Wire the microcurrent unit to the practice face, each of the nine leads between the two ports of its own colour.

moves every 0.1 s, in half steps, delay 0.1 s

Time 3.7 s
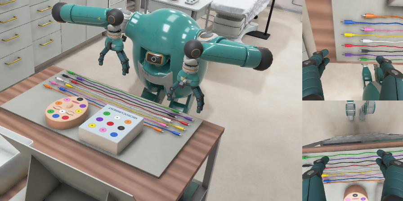C533 R471705634499600500586501449113t500434646i512564647m488564647e408659672 L548706569500600500414500550113t500566646i512436647m488436647e620659589

R467502488500530502500t500507500i500489500m500489500 L495504487496526498500t500493500i500511500m500511500
R467502488500536502500t500506500i500489500m500489500 L495506489496528498500t500494500i500511500m500511500
R467504488500540502500t500506500i500488500m500488500 L495506489496530498500t500494500i500511500m500511500
R467504488498540502500t500507500i500489497m500489497 L495506489496528498500t500494500i500511497m500511497
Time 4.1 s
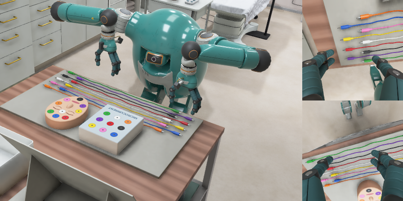C533 R462705631498600501569502427088t500444646i512550647m488550647e406659676 L547707566501600497427503569089t500556646i512450647m488450647e617660587

R467504488498538502500t500507499i500489492m500489492 L497506490496528496500t500493500i500511493m500511493
R467504488500538504500t500508500i500487486m500487486 L497506490496528496500t500492500i500512487m500512487
R467506488500540504500t500509497i500488487m500488487 L495508491496528498500t500491497i500512487m500512487
R467506488498538504500t500509494i500489492m500489492 L495508491496526498500t500491494i500511491m500511491
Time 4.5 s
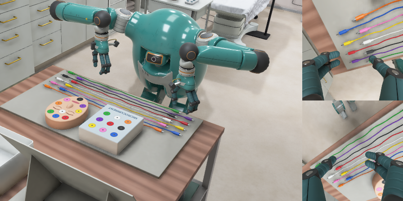C533 R456706629496600501548502412065t500452645i512535636m488535636e404659679 L546708564503600494442506581066t500548646i512465637m488465637e616661587

R467506488498538504500t500509490i500490497m500490497 L495506489498528496500t500491490i500510496m500510496
R469506488498538504500t500513487i500490499m500490499 L495506489498528496500t500489487i500509499m500509499
R469508488498538504500t500511490e499494508 L495508489496528496500t500489489i500511499m500511499
R467510488498538504500t500508494i500494499m500494499 L495508491496528496500t500491494i500506500m500506500
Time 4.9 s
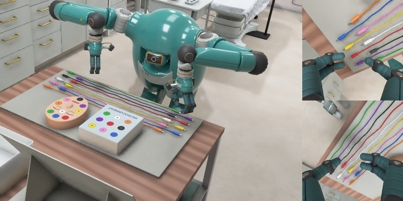C533 R448708626493600500516502401036t500469631i512521631m488521631e403659682 L545710562504599491463510592037t500532632i512478631m488478631e614662585

R469508488498538504500t500505498i500495500m500495500 L495508491498528496500t500494498i500505500m500505500
R467510490498540504500t500505500 L497510492498526496500t500495500
R467510490498538504500t500506500 L497510492498526496500t500495500e496496500
R469510488498538504500t500507500 L497508492498528496500t500493500
